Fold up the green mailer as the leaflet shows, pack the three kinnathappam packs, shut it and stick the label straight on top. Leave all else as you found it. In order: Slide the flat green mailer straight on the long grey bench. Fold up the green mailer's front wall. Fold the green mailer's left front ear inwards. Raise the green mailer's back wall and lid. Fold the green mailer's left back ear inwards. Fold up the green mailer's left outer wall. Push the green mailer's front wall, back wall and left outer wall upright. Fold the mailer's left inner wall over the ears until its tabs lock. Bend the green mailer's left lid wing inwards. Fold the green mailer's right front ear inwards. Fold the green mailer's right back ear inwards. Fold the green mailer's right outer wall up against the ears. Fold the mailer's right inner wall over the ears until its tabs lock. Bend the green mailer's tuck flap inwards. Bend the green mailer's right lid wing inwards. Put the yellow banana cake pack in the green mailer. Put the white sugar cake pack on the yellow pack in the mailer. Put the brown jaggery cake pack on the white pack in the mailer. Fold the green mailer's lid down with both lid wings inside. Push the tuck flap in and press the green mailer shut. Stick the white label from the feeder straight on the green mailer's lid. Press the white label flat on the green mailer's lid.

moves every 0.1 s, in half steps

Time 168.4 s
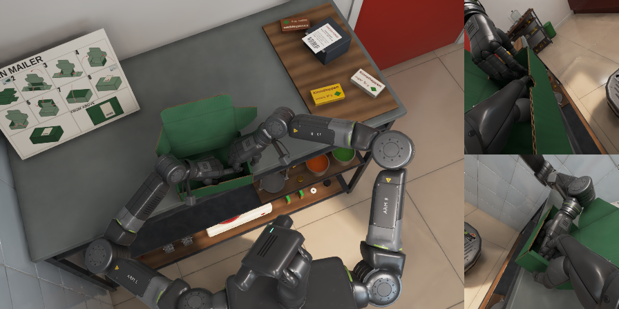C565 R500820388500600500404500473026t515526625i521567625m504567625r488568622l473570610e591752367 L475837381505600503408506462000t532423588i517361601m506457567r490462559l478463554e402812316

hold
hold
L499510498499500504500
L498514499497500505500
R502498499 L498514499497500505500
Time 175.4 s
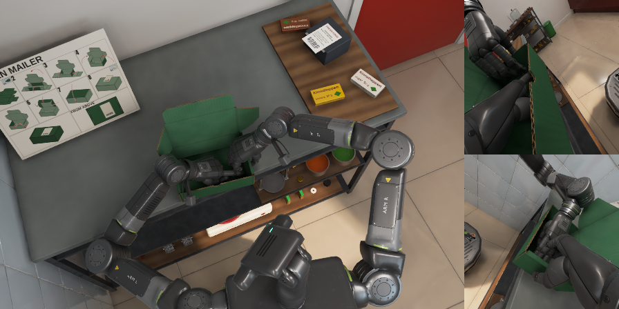C565 R500820388500600500404500473026t515526625i521567625m504567625r488568622l473570610e591752367 L474837381504600502408505462000t531416578i536356595m506460564r490463559l478463554e402813316

Lt500501507
Lt501502509i487502503
R502498499 Li489505504m499500500
L502498499500500500500i493504503
Lt500502500i501501501
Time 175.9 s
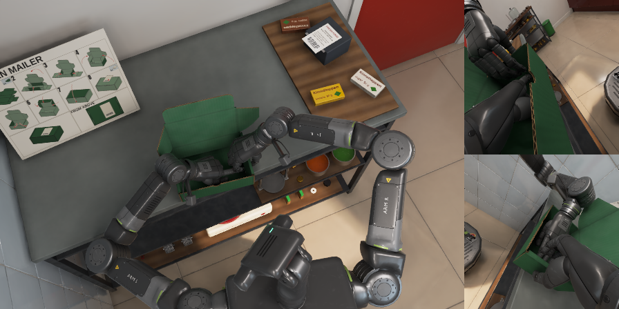C565 R500820388500600500404500473026t515526625i521567625m504567625r488568622l473570610e591752367 L474837381504600502408504462000t531416586i518356596m505460564r490462559l478463554e402812317

Lt500505501i510503503m500501500
R501498498 Lt500506502i512503503m501500500
Lt500506503i512503503
L501502498t500504500i512502502
L501506498t500501497i510502502
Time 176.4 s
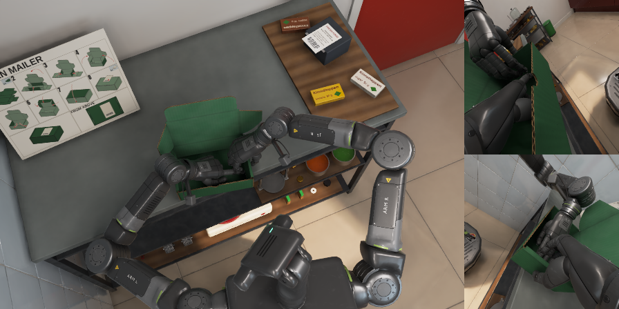C565 R500820388500600500404500473026t515526625i521567625m504567625r488568622l473570610e591752367 L474837381504600502408504461000t532422586i531358598m506460564r490462559l478463554e402812317

L501510498499500504500t499497493i505501501
Lt499494490i497499500
L501508498t499492489i489499500
Lt500496501i487501501
Lt501500509i487500500m499500500
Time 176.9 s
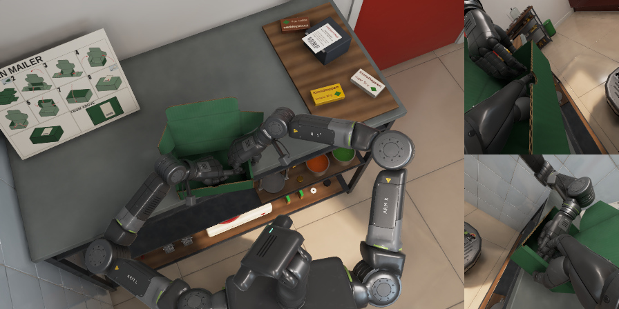C565 R500820388500600500404500473026t515526625i521567625m504567625r488568622l473570610e591752367 L474837381504600502408504461000t531414575i526355596m506460564r490462559l478463554e402813316

L501506498t501502512i489499497
Li494500498m499500501
Lt500501504i504496494
L502498499500500500500t500502502i513496494
Lt500504501i513496494m501499501
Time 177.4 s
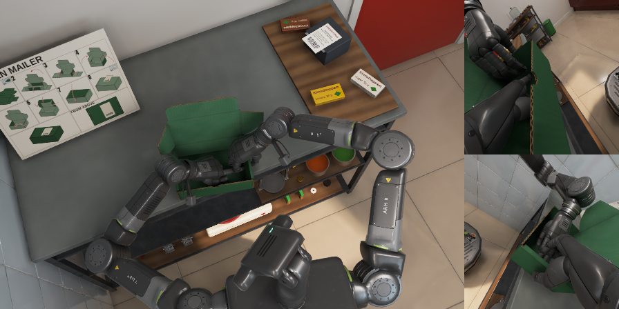C565 R500820388500600500404500473026t515526625i521567625m504567625r488568622l473570610e591752367 L474837381504600502408504461000t532416585i522354594m505460564r490462559l478463554e402813316

Lt500507504i513496494
Lt500508504i512497493m502499500
Lt500508504i508497493
Lt500505501i500496493m500500499
L501504498t499501498i490495493
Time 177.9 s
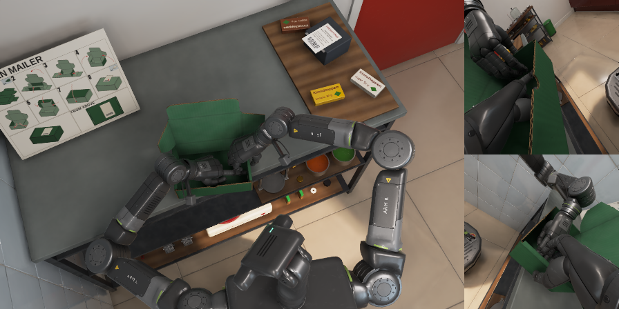C565 R500820388500600500404500473026t515526625i521567625m504567625r488568622l473570610e591752367 L474837381504600502408504461001t531422584i537353592m507459564r490463559l478463554e402812317

L501508498499502502500t499497494i488495493
R502498499 L503508495t499494492i488495492m499501500
Lt500492492i488497493
Lt501495501i492498495m499501500
Lt501499508i500500499m499501500
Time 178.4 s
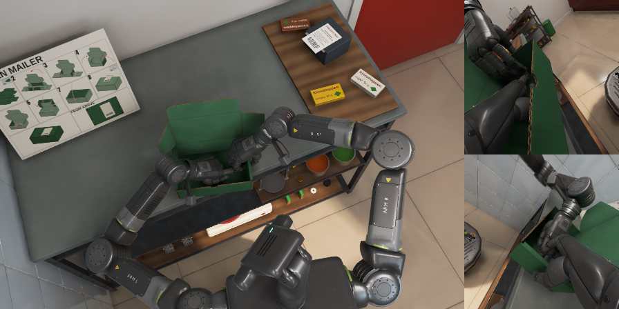C565 R500820389500600500404500473026t515526625i521567625m504567625r488568622l473570610e591752367 L474837381503600502408504462000t531414576i517350587m505460564r490462559l478463554e402813317

Lt501502511i512501501m499500500
Lt500502508i513501502
Li513500500m500499500
L502498499500500500500t500502502i513499496m500498500
L502498499t500504501i510498494m501498500
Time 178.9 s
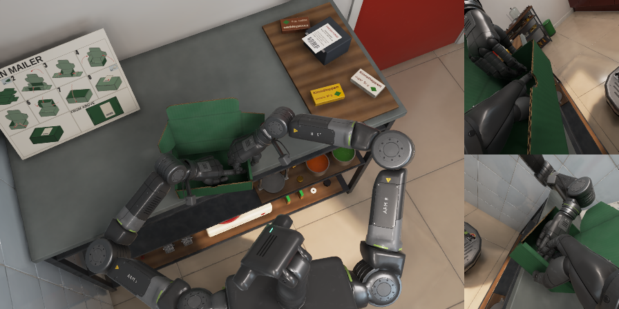C565 R500820388500600500404500473026t515526625i521567625m504567625r488568622l473570610e591752367 L474837381504600502408504461000t531415586i533353592m505460564r490462559l478463554e402813317

Lt500508504i503497494
Lt500509506i492495493m502500501
Lt500509505i488495493m501501501
Lt500506502i488495492
L501504498t500502499i488496493m499501500
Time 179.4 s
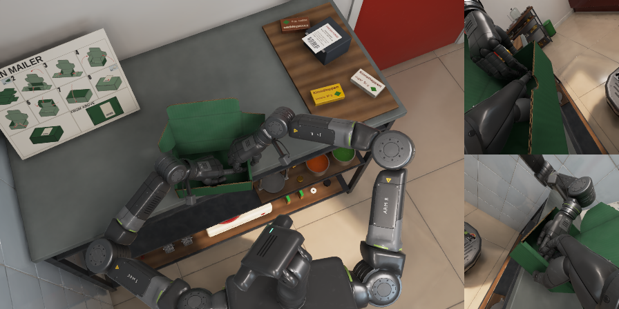C565 R500820388500600500404500473026t515526625i521567625m504567625r488568622l473570610e591752367 L474837381504600502408504461002t531422586i528351590m507459565r490463559l478463554e402812317

L499508498499500502500t500497494i490497493
L499508496t500493491i496498496
Lt500491489i506501502
L503506497t500494499i513503505m499500499
Lt500499507i512505507m499500498
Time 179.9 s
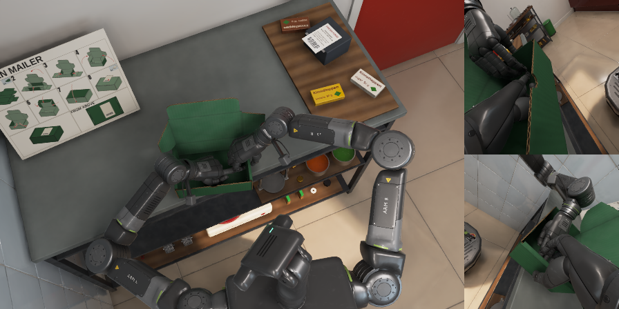C565 R500820388500600500404500473026t515526625i521567625m504567625r488568622l473570610e591752367 L474837381504600502408504461000t531415575i521350588m506460564r490462559l478463554e402813316

Lt500502512i512504505
Lt500503509i511500499
Li508496494
L501498498500500500500t500502503i500496493m501500501
Lt501503501i490495493m502500502
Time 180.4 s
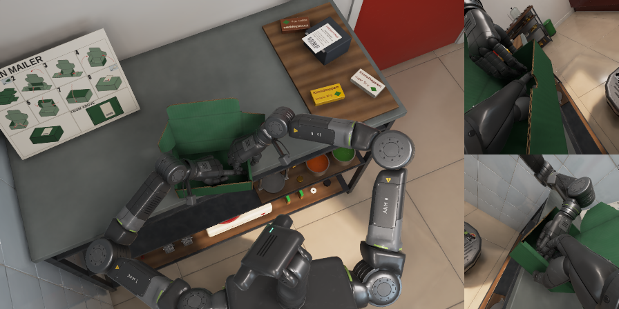C565 R500820388500600500404500473026t515526625i521567625m504567625r488568622l473570610e591752367 L474837381504600502408504461000t531416585i536353592m505460563r490462559l478463554e402813317

Lt501506503i487499499
Lt501508504i487505507m501500502
Lt500508504i487510511m500500501
Lt500506503i492509510m499500500
Lt500503499i501508509m499500499
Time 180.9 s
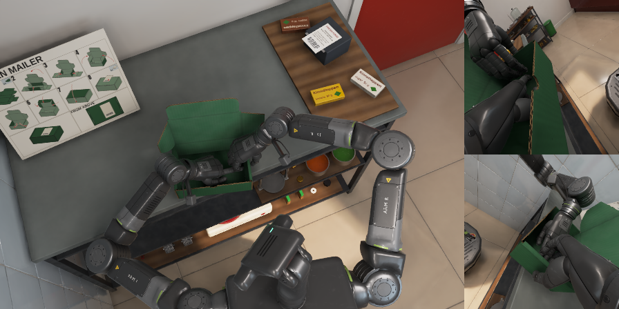C565 R500820388500600500404500473026t515526625i521567625m504567625r488568622l473570610e591752367 L474837381504600502408505461000t531422585i517359598m506460565r490463559l478463554e402813317

L499508498499500502500t500498495i511505507
Lt499494490i512502503
Lt499490487i513500500
L503506495t500495500i513500499
Lt500499508i513500498m499500499
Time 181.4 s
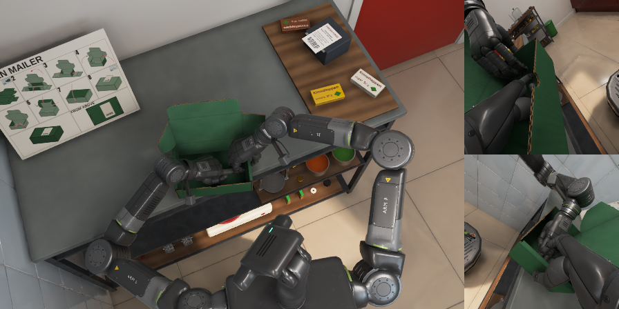C565 R500820388500600500404500473026t515526625i521567625m504567625r488568622l473570610e591752367 L474838382505600502408505460000t531415575i529356597m506460564r490462559l478463554e402813316

Lt501502512i509499496
R502498499 Lt500502508i502499497m499500498
Li492499499
R501498498 L502498499500500500500i487500501
L502498499t500503500i487503505m501500500
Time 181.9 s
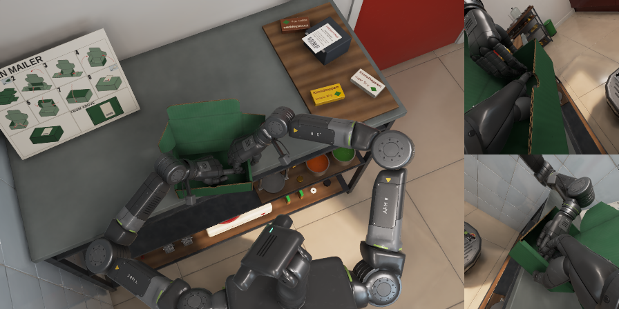C565 R500820389500600500404500473026t515526625i521567625m504567625r488568622l473570610e591752367 L474837381504600502408505461000t531416585i528356595m505460563r490463559l478463554e402813316

Lt501505502i487504506m501500502
Lt501508504i491505506m502499503
Lt501507503i498504505m501500502
Lt501505501i508503503
Lt500501497i513498497m499500499
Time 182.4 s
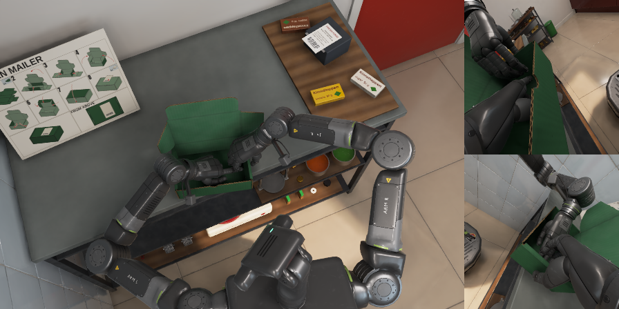C565 R500820388500600500404500473026t515526625i521567625m504567625r488568622l473570610e591752367 L474837382505600502408506460000t532422586i519359599m507460565r490462559l478463554e402813316

L499508496499502504500t499496492i513496494
R502498499 L500510494498502507500t499492488i513496494m499500499
Lt499490487i513497494
L503506495499502504500t500494500i509496494
L503506495t500500510i502496494m499501499
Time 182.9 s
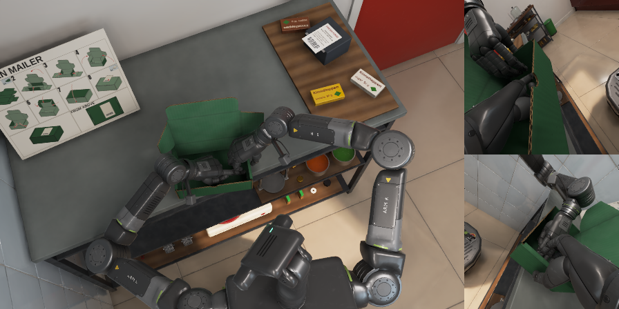C565 R500820389500600500404500473026t515526625i521567625m504567625r488568622l473570610e591752367 L474837382504600502408504460000t531414573i535356595m506460564r490462559l478463554e402813316

Lt500503514i492495493m499501499
Li488496495
Lt500502505i487500500
L502498499500500500500t501502502i487507507m501500499
Lt501504501i490512513m501499500
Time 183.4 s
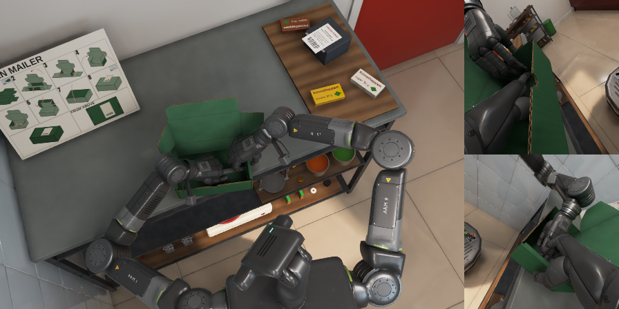C565 R500820389500600500404500473026t515526625i521567625m504567625r488568622l473570610e591752367 L474837381504600502408504461000t531415585i521354592m505460563r490462559l478463554e402813317

Lt501508504i498510511m502498500
Lt501510505i509505507m501498501
Lt500508504i512505507m500500501
Lt500504500i512504505
L500508494t499498494i513500500m499501500
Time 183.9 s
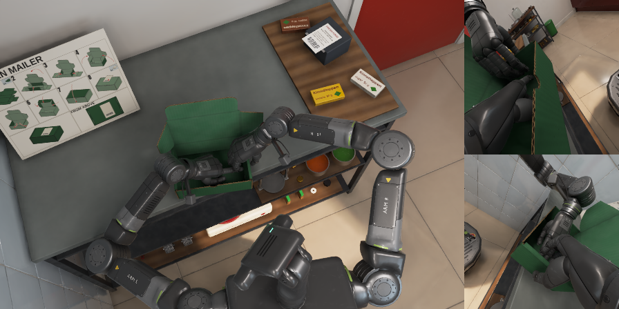C565 R500820389500600500404500473026t515526625i521567625m504567625r488568622l473570610e591752367 L474837382505600503408505460000t532424587i523360601m506459564r490462559l478463554e402813316

L502512491497502505500t499493489i513498497
L504512491t498489484i513496494
L505508495497504505500t499488485i507496494
Lt500496502i498495493
Lt501502513i488495493
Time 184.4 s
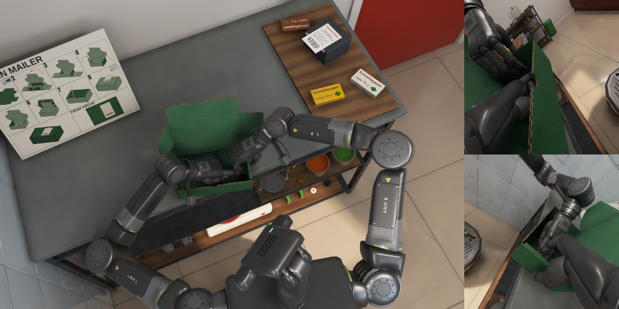C565 R500820389500600500404500473026t515526625i521567625m504567625r488568622l473570610e591752367 L474838381504600502408504461000t530411571i536354593m506460563r490463559l478463554e402813316

R501498498 Lt501505516i488496494m499500502
Li487501500
Lt500502505i488507508m499500502
L502498499500500500500t500502503i493508510m499499502
Lt500504501i503506508m500498502
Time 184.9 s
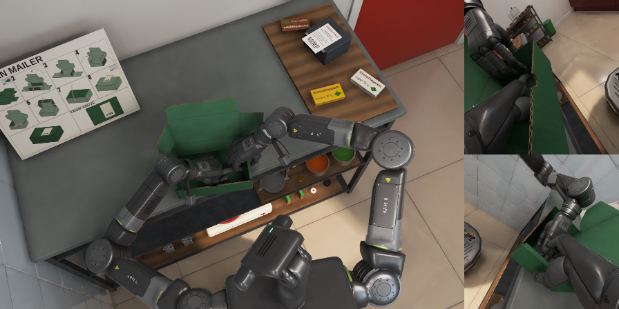C565 R500820388500600500404500473026t515526625i521567625m504567625r488568622l473570610e591752367 L474837381504600502408504461000t531416586i516356595m505460565r490462559l478463554e402813317

Lt501507504i512505507m501498501
L501500498t501509505i512505507m502499499
Lt500508504i512505506m501501499
L503504495t500505501i512502502m500501498
L504510493497502505500t499500496i512500498
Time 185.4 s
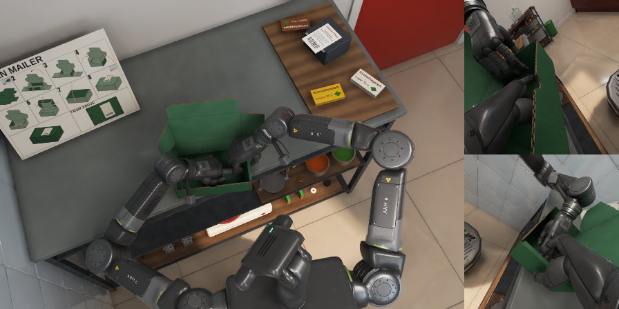C565 R500820388500600500404500473026t515526625i521567625m504567625r488568622l473570610e591752367 L474837382505600502408505460000t532423587i530359600m506459565r490463559l478463554e402813316

L504512493498504507500t499495491i508496494
R502498499 L504512493t499491486i501495493
Lt499489485i493495493
Lt500494498i488495493m500501501
Lt501500510i488495493m499501502
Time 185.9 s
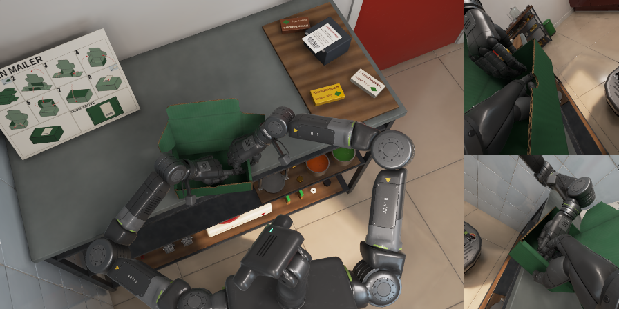C565 R500820389500600500404500473026t515526625i521567625m504567625r488568622l473570610e591752367 L474837381503600502408504461000t530412572i528354594m506460563r490462559l478463554e402813317

Lt501504515i488496492
Li494496493m499499502
Li502496493m499498501
L502498499500500500500t500502503i513496494m499497501
Lt500503501i514496494m500497501
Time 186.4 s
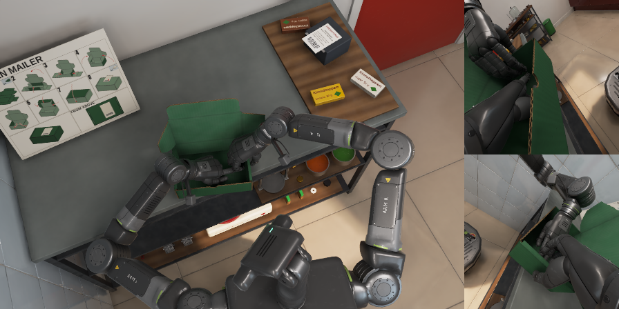C565 R500820389500600500404500473026t515526625i521567625m504567625r488568622l473570610e591752367 L474837381503600502408504461000t531416585i522350589m505459564r490463559l478463554e402813317

Lt500506503i513498496
Lt500508504i512502500m502500499
Lt500508504i508505506m502502498
L503502497t500506502i501509512m502503498
L503506495t500503499i490511513m500502499
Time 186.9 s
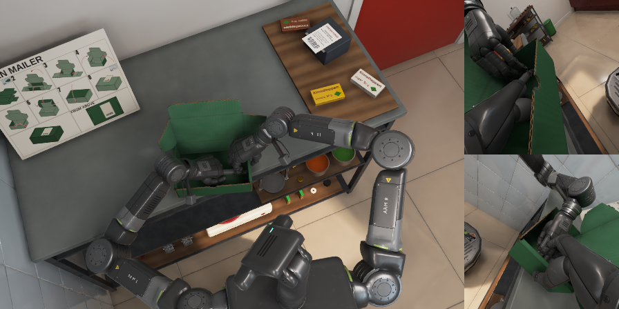C565 R500820389500600500404500473026t515526625i521567625m504567625r488568622l473570610e591752367 L474837382504600502408504461000t531422585i537354592m507459563r490462559l478463554e402813317

L505508495499502502500t500499496i486511513m499500501
Lt500495493i486511511
L501508498t500491491i487508508
Lt500494500i487507507
Lt500498507i489505505
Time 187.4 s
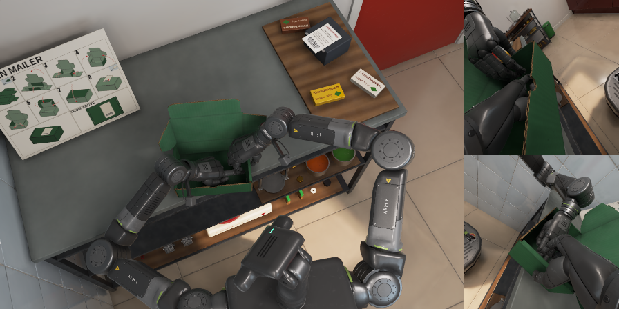C565 R500820388500600500404500473026t515526625i521567625m504567625r488568622l473570610e591752367 L475837381505600502407505463000t531415577i523358598m506460564r490462559l478463554e402813316

Lt500502510i494504504
Lt500502507i502502502m499500499
Li509498497
L502498499500500500500t500502502i513497495m499501499
Lt500503500i513498495m500501499
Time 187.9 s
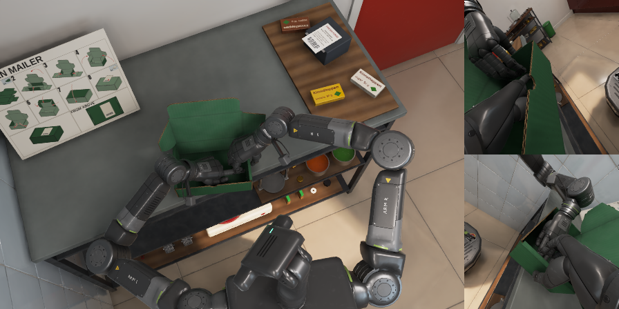C565 R500820389500600500404500473026t515526625i521567625m504567625r488568622l473570610e591752367 L474837381505600502407506463000t531416585i527356595m505460564r490463559l478463554e402813316

Lt500506503i512500497m501501500
Lt500507504i505501500m502500500
Lt500507504i496502504m502500501
Lt500505502i487503506m500499501
L501504498499500502500t500502498i487504506
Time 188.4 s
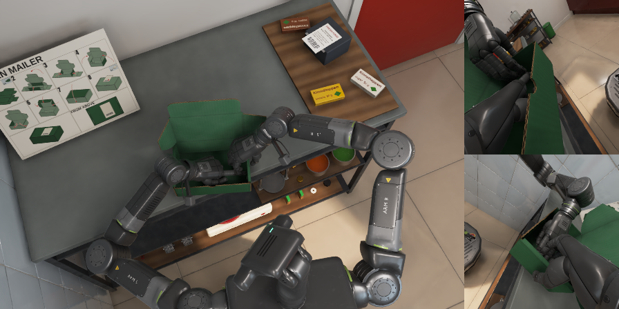C565 R500820388500600500404500473026t515526625i521567625m504567625r488568622l473570610e591752367 L475837381505600503407506463000t531422585i530358597m507460564r490462559l478463554e402813316

L499506498497498505500t500498494i487504505
L498508499498498507500t500495492i489503503
Lt500492491i491502503
L500504500499498504500t500495501i498503503m499500499
Lt500499508i507499499
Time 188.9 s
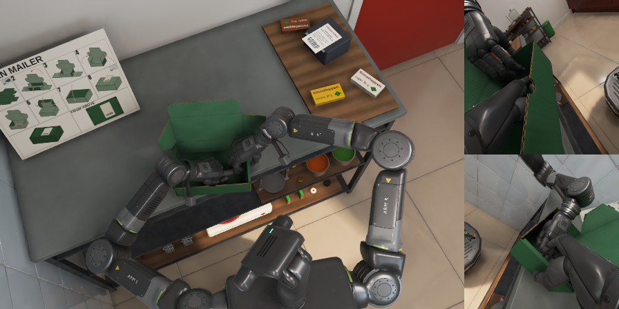C565 R500820388500600500404500473026t515526625i521567625m504567625r488568622l473570610e591752367 L474837381504600502407505463000t531415576i519357597m506460564r490462559l478463554e402813316

Lt500502511i513496495m499501499
R503498497 Li513496494m500501499
R503498497 Li513497494
Lt500502502i510497494m502500500
L502498499500500500500t500503500i505496494
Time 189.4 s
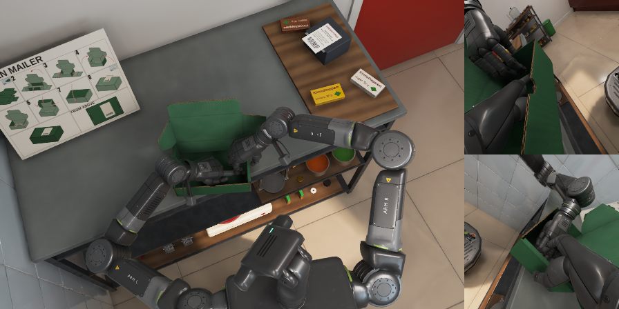C565 R500820388500600500404500473026t515526625i521567625m504567625r488568622l473570610e591752367 L474837381503600502408504461000t531416585i533354594m505460563r490462559l478463554e402813317

Lt500506502i499495493m502499501
Lt501508504i491495493m500499502
Lt501507504i488495493m499499502
Lt500505501i487497495m498499501
hold
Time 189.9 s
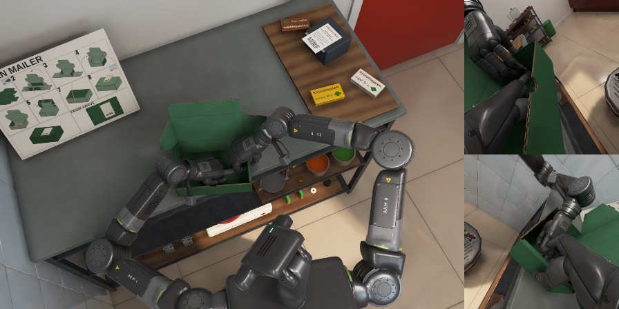C565 R500820388500600500404500473026t515526625i521567625m504567625r488568622l473570610e591752367 L474837381504600502408504461003t532422584i523349587m506459565r490462559l478463554e402813317

L499504498
L499508498499500502500
hold
Lt500494504i510507511m501501499
Lt500490502i512511515m501502497
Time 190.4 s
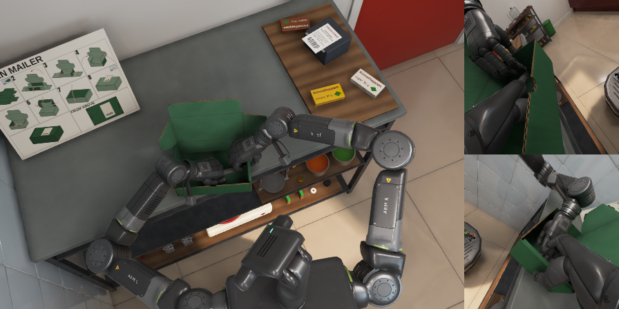C565 R500820388500600500404500473026t515526625i521567625m504567625r488568622l473570610e591752367 L474837381504600502408504461002t531421583i520350588m505459565r490463559l478463554e402813317

Lt500488500i511512515m502503496
Lt500490498i511511510m501503495
R501490496500502500500 L499506498t501500503
R503472489500510500500 Lt500505503i506509508m499500500
R508454483500518500500 Lt500507503i500508508m498497504
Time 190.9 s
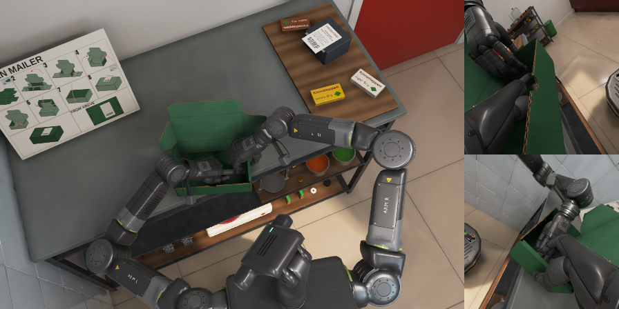C565 R500818388500600500403500475026t515526625i521567625m504567625r488568622l473570610e591751366 L474838382505600502408505461000t532412586i533357597m506462560r490462559l478463554e402813316

R509446481500522500500 Li494508508m497496505
R508446481500522500500 Lt500505502i490507507m498496505
R504452484500520500500 Lt501508505i487507507m499496505
R493462487500516500500 Lt501511506i488506505m501498503
R473482491 Lt501511506i490505504m503501500
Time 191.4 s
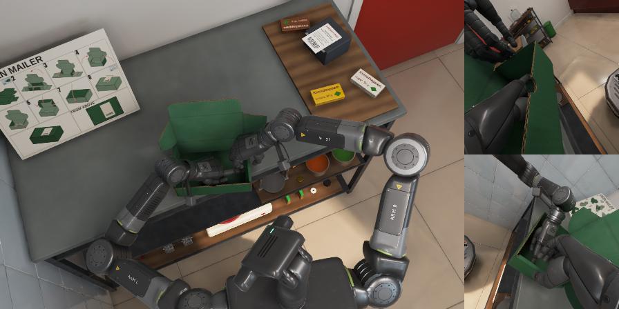C565 R501807384500600500400500492026t515526625i521567625m504567625r488568622l473570610e594740359 L475837381505600502408505462000t532419587i522359599m504456568r490462559l478463554e402813316

R464496495 Lt500509504i496502502m502503497
R475502498500500500500 Lt500504500i504500501
hold
hold
hold
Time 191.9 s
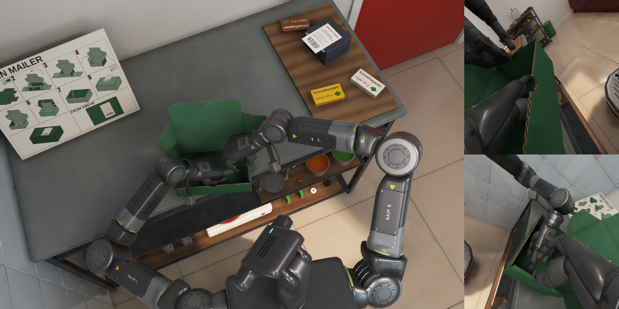C565 R496806383500600500400500494026t515526625i521567625m504567625r488568622l473570610e589739359 L474837381505600502408505461000t532423583i522357598m506459565r490463559l478463554e402813317

hold
hold
R501500510
R499502521
R499502529
R499502529
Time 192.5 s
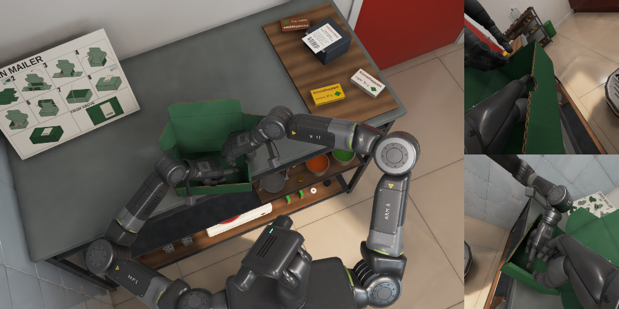C565 R495807386500600500400500494026t515526625i521567625m504567625r488568622l473570610e588741361 L474837381505600502408505461000t532423583i522357598m506459565r490462559l478463554e402813316

R501506518
R502514506
R502516499
R501516498
R501522498 Lt500491501i507499498m500500499
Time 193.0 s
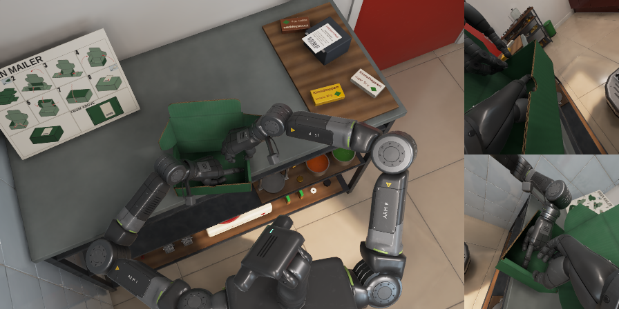C565 R495809389500600501400500494026t515526624i521567625m504567625r488568622l473570610e587742362 L474837381505600502408505461000t532423583i522357598m506459565r490463559l478463554e402813316

R502528499 Lt499487500i511499498
Lt498488501i513499497
R504528499 Lt499493500i513500498m499501499
Rt500502500 Lt501502503i513500499
Lt501506503i510502502m499502499
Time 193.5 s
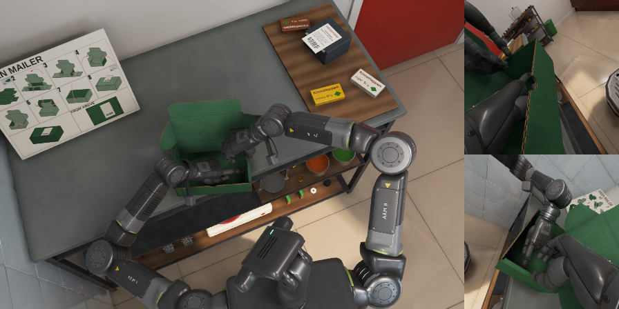C565 R495809389501600501400501494027t515525624i521567625m504567625r488568622l473570610e587742362 L474837381504600502408505460000t531410585i530357596m505460564r490462559l478463554e402813316

Lt501506502i506504505m500501498
Li502503503
R502500501500500500500 L502500501500500500500t501505502i499502503m501499499
Rt500503501 L501500502t501509505i496502502m502498501
Lt501511507i493501501m502498502
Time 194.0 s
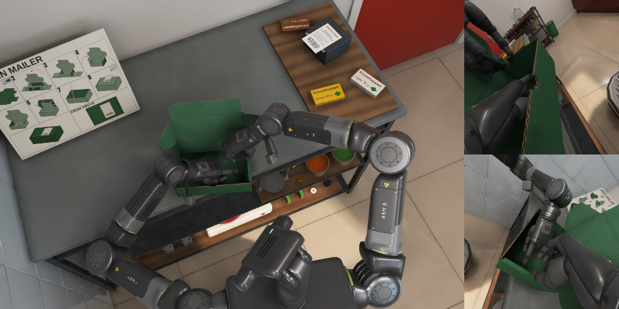C565 R495809390502600501400502494026t516526624i521567625m504567625r488568622l473570610e586742361 L474837382506600502409507459000t532418586i530357598m506460563r490462559l478463554e402814316

Lt500511507i490497495m500499502
Lt499508504i491495493m499500501
R501506498t498501500 L499506496499500504500t499503499m499501500
R501520496499500504500 L500512494498502507500t499497494i502495494
R501530496499498504500t498501499 L500514494498504509500t498493489i510495494
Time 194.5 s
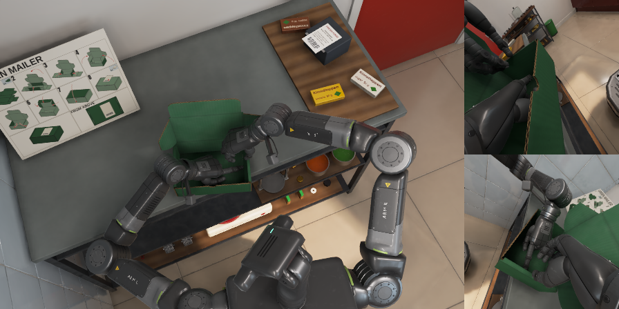C565 R495809390500600501400500495026t515526625i521567625m504567625r488568622l473570610e587742362 L474837381504600502409504460000t531423584i519356596m506460564r490462559l478463554e402813316

R503532497499498502500 Lt498490487i513496494
Lt499491491i513496494
R502532499 L505510497499504502500t501498505i513496494m499500499
Lt502502512i513496494m499500498
Lt502504513i513497494m499501497
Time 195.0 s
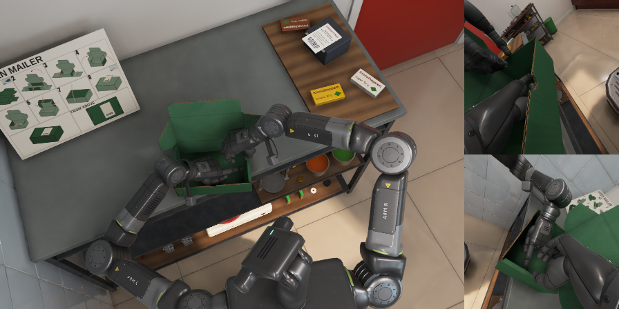C565 R495809389500600501400500494027t514525624i521567625m504567625r488568622l473570610e587742362 L473837381503600502409504459000t531414579i522354594m505459565r490462559l478463554e402813316

Rt500504500 Li513497494m500501497
R501500502500500500500 L501500502500500500500i513498495m501501497
Lt500502502i513502500m502501498
R501500502 Lt500504501i512504504m503500501
Rt500504500 Lt500507504i504505507m502499504
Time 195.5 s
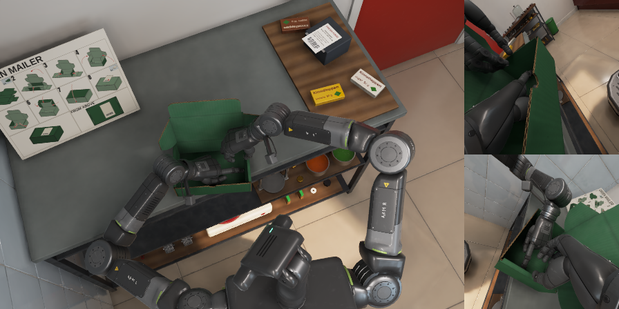C565 R495809390502600501400502494027t516526624i521567625m504567625r488568622l473570610e586742361 L473837382504600502409505459000t532416585i535356594m507461561r490462559l478463554e402813316

Rt499504500 Lt500509506i495504507m500498506
R501504498 L503502497t500509505i487504506m498498504
R503516495499498502500 L505506495499504502500t499506502i487504505m498500500
R503530495499498504500 L509510494497506505500t499501498i487503503m499501498
R503532495 L507512494497506505500t499496493i488502501
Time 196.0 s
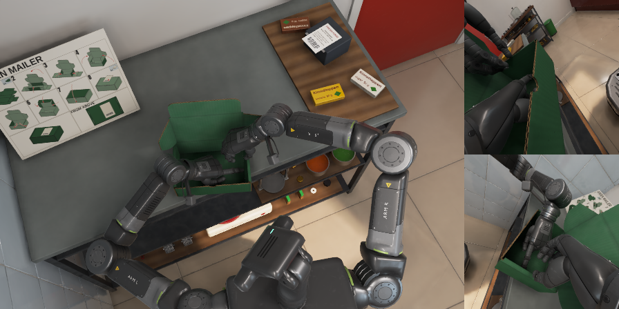C565 R495809390499600501400499494026t514526625i521567625m504567625r488568622l473570610e588742362 L474837381504600502408504461000t531424585i523358599m505459565r490463559l478463554e402813317

Lt500491488i493500499
R502534499 Lt500490490i501498497m500500499
Lt501496502i511498497
Rt503504500 Lt501500509i513498497m500500498
Lt501503511i513498497
